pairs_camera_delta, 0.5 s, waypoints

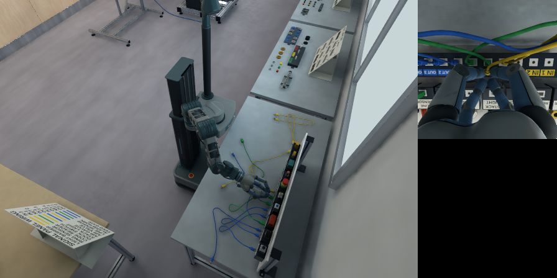R 319 299 1377, 86 51 -3, 49 -84 -23, 13, tips 0 -19 157, 20 0 157, 0 13 155, -14 0 155. Base. Camera 1385, -1 -59 -81

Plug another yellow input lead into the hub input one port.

position x=+4 y=+3 z=+2 rotation rx=+0.0 ry=+0.3 rz=+0.4 grip=-2 thumb thumb_x=+0 thumb_y=+3 thumb_z=-1 index index_x=-4 index_y=+0 index_z=-1 middle middle_x=+0 middle_y=+1 middle_z=+0 ring ring_x=-1 ring_y=+0 ring_z=+0 | base forward=+0 left=+0 turn_left=+0.0
